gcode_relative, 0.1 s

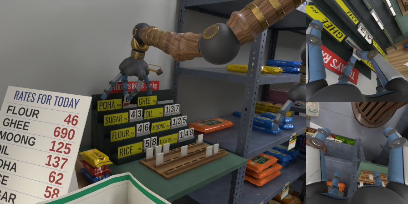R 399 79 181, 0 0 -100, 0 100 0, 195, tips 0 -110 179, 109 0 179, 0 109 179, -109 0 179. L 682 740 237, 25 14 -96, -82 -50 -28, 3, tips 0 11 180, 126 0 172, 0 -12 180, -126 0 171. Base. Camera -397 847 436, 96 -20 -20, -19 -98 7

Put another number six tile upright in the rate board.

T2 G91 G1 X0.1 Y0.6 Z-1.2 A0.0 B0.0 C0.0 S0.0
